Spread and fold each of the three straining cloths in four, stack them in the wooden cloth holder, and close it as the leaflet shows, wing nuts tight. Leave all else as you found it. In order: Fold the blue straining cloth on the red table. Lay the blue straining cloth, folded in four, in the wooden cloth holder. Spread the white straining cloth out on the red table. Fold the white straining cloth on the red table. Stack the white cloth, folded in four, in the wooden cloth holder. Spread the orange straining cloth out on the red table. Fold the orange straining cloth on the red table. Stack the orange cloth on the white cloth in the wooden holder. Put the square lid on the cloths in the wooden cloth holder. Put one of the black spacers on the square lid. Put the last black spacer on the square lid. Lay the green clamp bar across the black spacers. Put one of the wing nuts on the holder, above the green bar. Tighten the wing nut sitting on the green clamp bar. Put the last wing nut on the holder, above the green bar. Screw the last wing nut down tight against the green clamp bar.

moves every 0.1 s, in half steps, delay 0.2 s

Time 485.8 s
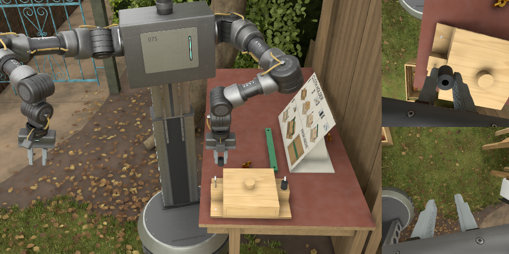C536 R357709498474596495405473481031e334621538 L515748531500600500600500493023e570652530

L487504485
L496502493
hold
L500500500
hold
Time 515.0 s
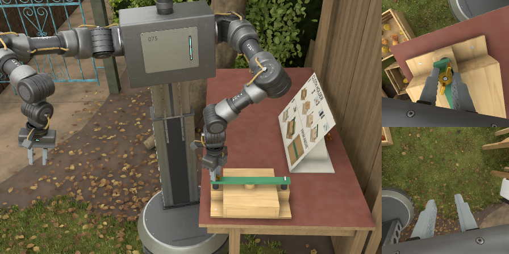C536 R358709498474596495405473481031e334621538 L511761525500600500564500577021e558653526

L500502500500548500500
L500502500500526500500
hold
L500502500500502500500
hold
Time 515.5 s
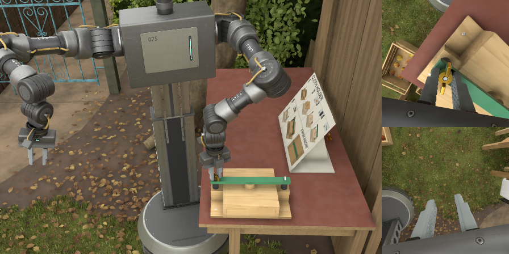C536 R358709498474596495405474481031e334621538 L511761525500600500593500537021e558653526

hold
L500502500500518500500
L500502500500540500500
L499502501500566500500e504506501
L500500500500586500500
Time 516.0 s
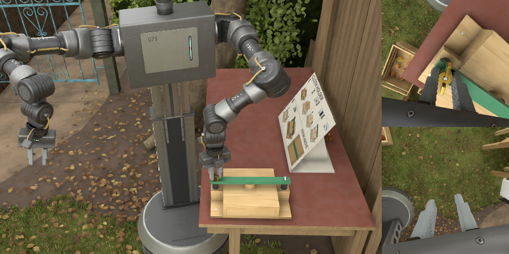C536 R357709498474596495405474481031e334621538 L511761525500600500595500531021e558653526

L499500501501596499500e500504500
L499500501501598499500e500504500
L499500501500596500500
L499500501500596500500
L499500501500596500500e504502501
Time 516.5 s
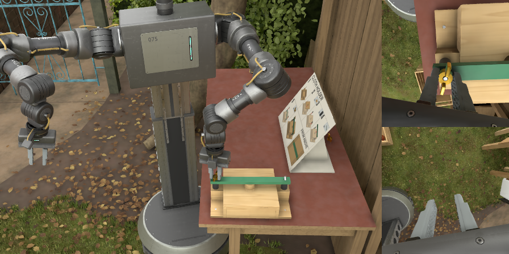C536 R358709498474596495405473481031e334621538 L511761525500600500591500459021e558654526

L499500501500598500500
L499500501500598500500e500500500
L499500501500598500500e500502500
L499500501501596499500
L499500501501598499500e500504500
